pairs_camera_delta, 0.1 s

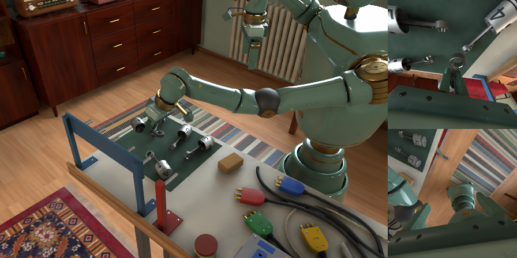R 183 -240 1059, -3 78 62, -5 -62 78, 110. L -146 2 1024, -47 64 61, -49 39 -78, 11. Camera 1606, 3 -78 -62

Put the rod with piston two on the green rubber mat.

R: position x=+0 y=+0 z=+0 | L: position x=-4 y=+0 z=+10 rotation rx=+0.1 ry=-1.2 rz=+0.4 grip=-11
